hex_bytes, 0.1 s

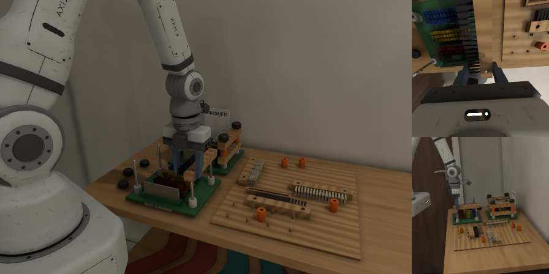R -55 374 692, -2 100 0, 91 2 -41, 51. Camera 491, -1 38 93, 100 2 0

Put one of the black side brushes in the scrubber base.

7FB8008808008008009F2
